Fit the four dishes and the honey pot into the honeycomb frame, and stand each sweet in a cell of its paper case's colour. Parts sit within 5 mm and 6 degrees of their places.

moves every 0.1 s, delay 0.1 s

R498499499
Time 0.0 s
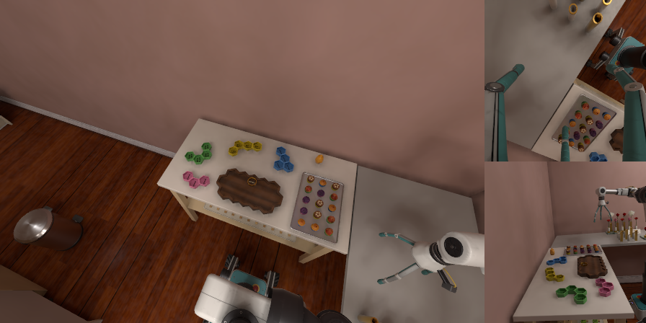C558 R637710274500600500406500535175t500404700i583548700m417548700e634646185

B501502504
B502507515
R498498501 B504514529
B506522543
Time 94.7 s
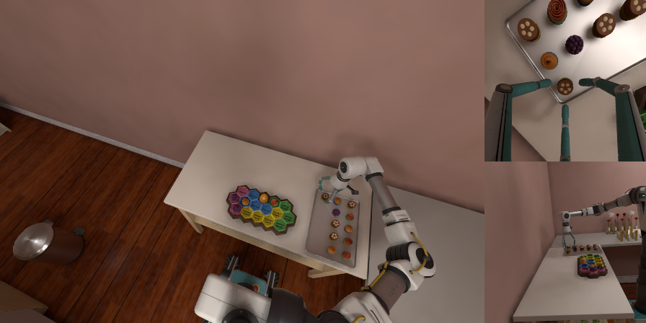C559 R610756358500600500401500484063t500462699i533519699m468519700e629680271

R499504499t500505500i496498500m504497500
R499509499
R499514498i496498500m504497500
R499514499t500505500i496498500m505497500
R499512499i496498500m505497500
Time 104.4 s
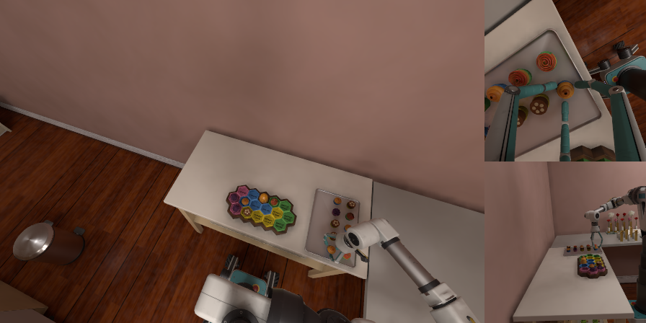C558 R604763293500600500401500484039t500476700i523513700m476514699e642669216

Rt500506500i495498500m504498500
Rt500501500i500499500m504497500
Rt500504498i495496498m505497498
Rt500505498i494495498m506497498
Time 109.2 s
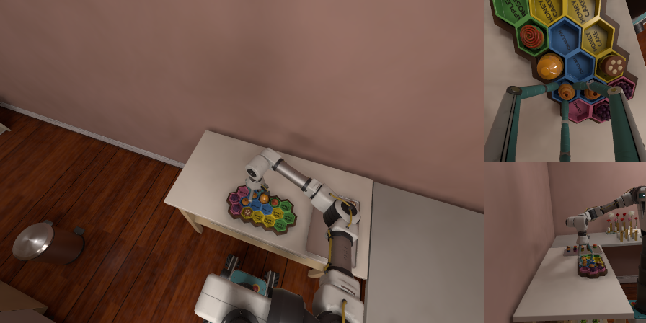C559 R515758359500600500401500484036t500477700i521512699m477513699e587685307

R500468499t500486500i512507501m489507501
R507456496t500488500i509505501m491505501
R516451491i505503500m496502500
R531456482
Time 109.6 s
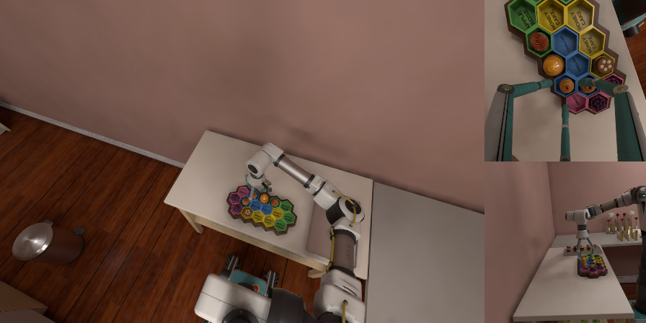C559 R516747358500600500401500484062t500463700i532519700m467519700e589681308

R544468475i501500500
R553483470
R556494468
R557503467
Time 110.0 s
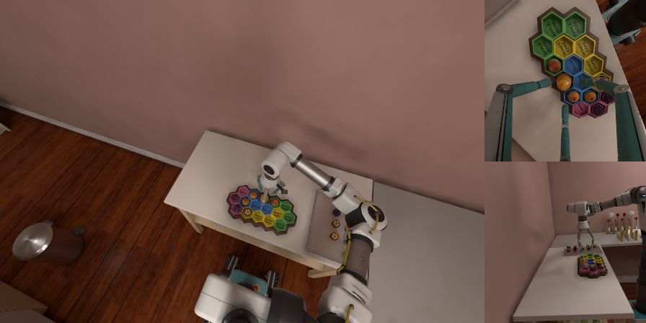C559 R532737350500600501401500484062t500462700i533519700m467519700e603676302

R557508468
R557511468
R556512468
R556512468
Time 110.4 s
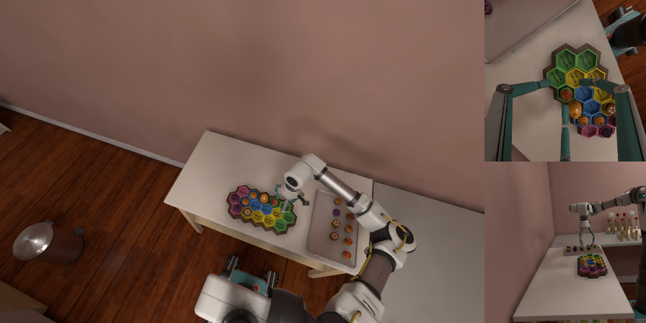C559 R552740339500600501401500484062t500462700i533519700m467519700e619677286

R556513468
R556513468
R556513468
R556512468
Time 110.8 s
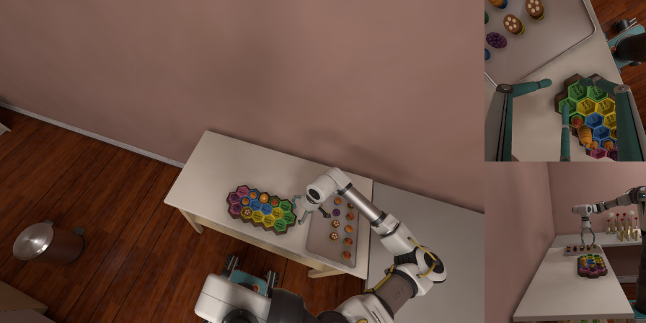C559 R572745328500600501401500484062t500462700i533519700m467519700e632677267

R556512468
R556513468
R556513468
R553514470
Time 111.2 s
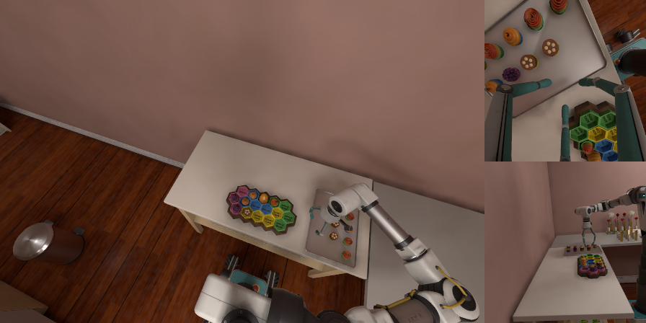C559 R592750317500600500401500484062t500462700i533519700m467519700e640674246

R547513474
R535511480
R522509487
R511505493
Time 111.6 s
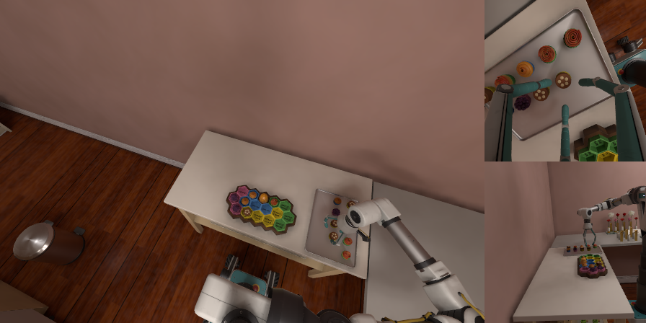C559 R607754309500600500401500484062t500462700i533519700m467519700e642670229

hold
hold
hold
R497504499t500503500i497499500m502499500
R497509499t500505500i495498500m504497500
